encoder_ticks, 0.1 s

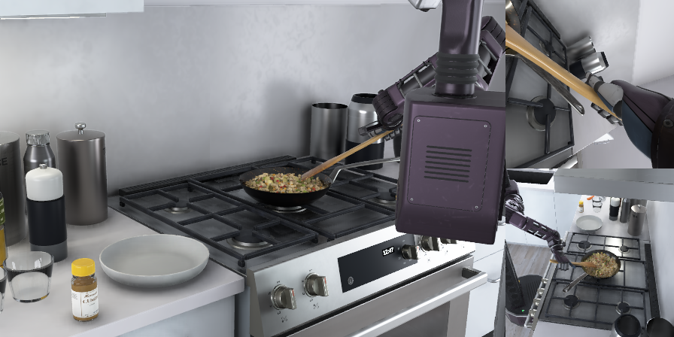R joints 26 121 -64 114 38 -64 96, 225 -642 173, -26 -39 -88, 40 -88 28, 0, tips 55 81 67, 19 39 58, 4 40 55, -10 38 52, -25 40 49. Torso joints 778. Camera -8 1107 580, 32 -91 -26, -94 -34 2
2342,3422,1316,3341,2483,1320,3142,0,55,81,67,19,39,58,4,40,55,-10,38,52,-25,40,49,778

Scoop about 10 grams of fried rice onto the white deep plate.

2328,3382,1351,3322,2501,1286,3131,0,54,81,67,19,40,56,4,41,54,-10,38,50,-25,40,48,778
